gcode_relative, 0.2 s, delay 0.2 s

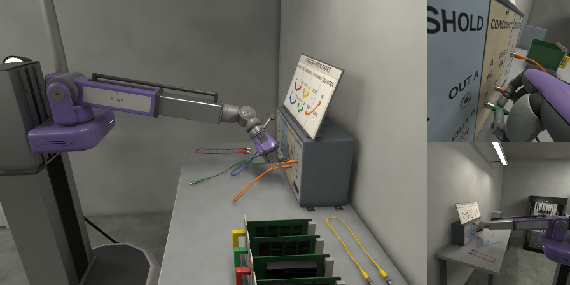R 856 -151 76, 50 -12 -86, 7 -98 17, 0, tips 16 38 105, 19 56 104, 7 33 70, -7 28 64, -17 31 57. Base. Camera 629 -1193 589, -2 93 -37, 100 0 -5

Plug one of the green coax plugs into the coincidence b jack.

G91 G1 X3.0 Y-0.6 Z0.3
